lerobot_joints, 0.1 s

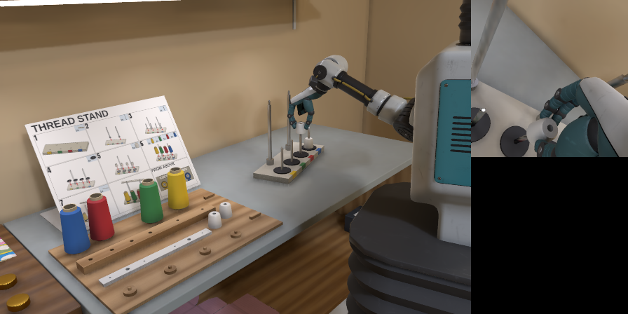R joints 32 52 84 49 -79 0, 528 -551 128, 0 0 -100, 100 -9 0, 23, tips 15 28 124, 24 66 125, 6 65 125, -10 43 56, -22 42 51. Torso joints 332. Base. Camera -22 739 523, 50 -79 -34, -85 -52 -5
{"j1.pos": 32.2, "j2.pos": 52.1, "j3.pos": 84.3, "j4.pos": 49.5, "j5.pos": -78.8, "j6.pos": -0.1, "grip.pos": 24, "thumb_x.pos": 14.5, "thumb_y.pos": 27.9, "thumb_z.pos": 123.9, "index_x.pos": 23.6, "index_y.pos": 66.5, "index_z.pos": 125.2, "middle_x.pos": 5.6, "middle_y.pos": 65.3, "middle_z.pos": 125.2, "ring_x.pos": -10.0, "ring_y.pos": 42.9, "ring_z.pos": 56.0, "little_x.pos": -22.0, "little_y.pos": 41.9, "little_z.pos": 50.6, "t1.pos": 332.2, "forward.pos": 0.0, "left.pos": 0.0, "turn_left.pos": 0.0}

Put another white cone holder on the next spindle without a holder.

{"j1.pos": 31.6, "j2.pos": 52.0, "j3.pos": 84.3, "j4.pos": 49.4, "j5.pos": -78.2, "j6.pos": 0.0, "grip.pos": 9, "thumb_x.pos": 16.1, "thumb_y.pos": 40.5, "thumb_z.pos": 120.7, "index_x.pos": 22.8, "index_y.pos": 60.7, "index_z.pos": 123.8, "middle_x.pos": 5.5, "middle_y.pos": 58.9, "middle_z.pos": 123.0, "ring_x.pos": -10.2, "ring_y.pos": 43.1, "ring_z.pos": 55.9, "little_x.pos": -21.6, "little_y.pos": 41.9, "little_z.pos": 50.5, "t1.pos": 332.3, "forward.pos": 0.0, "left.pos": -0.1, "turn_left.pos": 0.0}
